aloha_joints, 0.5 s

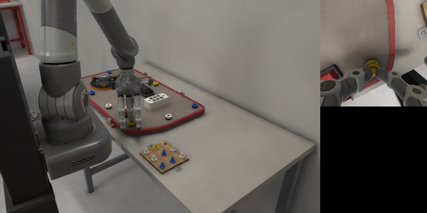R joints -55 9 -23 141 -12 42 137, 327 156 933, -3 -10 -99, -41 -91 11, 4, tips 0 -15 175, 30 97 176, 0 13 177, -30 96 175. Torso joints 762. Base. Camera -52 -757 1516, 43 76 -48, 86 -50 -2
[-0.966, 0.157, -0.394, 2.453, -0.203, 0.731, 2.387, 0.03, 0.000, -0.015, 0.175, 0.030, 0.097, 0.176, 0.000, 0.013, 0.177, -0.030, 0.096, 0.175, 0.762, 0.000, 0.000, 0.000]

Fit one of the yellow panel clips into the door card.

[-0.950, 0.212, -0.382, 2.460, -0.150, 0.661, 2.374, 0.00, 0.000, 0.006, 0.165, 0.030, 0.096, 0.176, 0.000, -0.020, 0.159, -0.030, 0.096, 0.176, 0.761, 0.000, 0.000, 0.000]
